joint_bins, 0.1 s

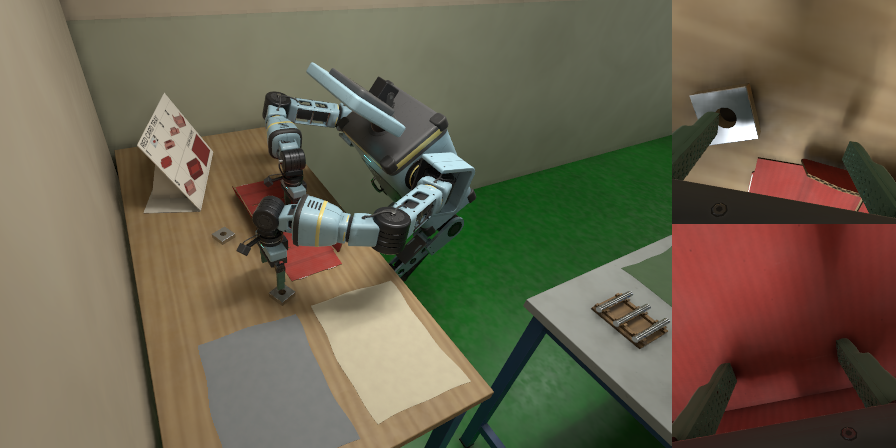R joints 138 19 -101 106 100 -81 83, 458 -30 815, 0 0 -100, 4 -100 0, 89. L joints 134 34 -95 72 -84 92 -140, 636 256 849, 0 1 -100, 5 -100 -1, 109. Torso joints 269. Base. Camera 878 1029 1688, -38 -68 -63, -89 45 6

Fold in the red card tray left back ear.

128 128 128 128 128 128 128 206 128 128 128 128 128 128 127 254 128 128 128 128
